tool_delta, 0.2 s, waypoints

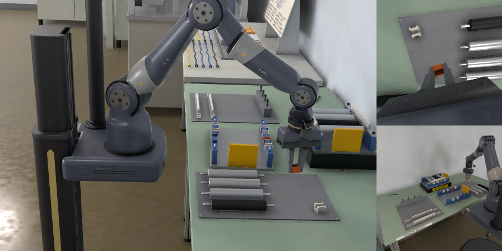R 328 670 1269, 1 100 0, -98 1 -22, 22. Base. Camera 756, 2 40 92, 100 -4 0

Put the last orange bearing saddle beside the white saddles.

R460518476499499499478 B500500500
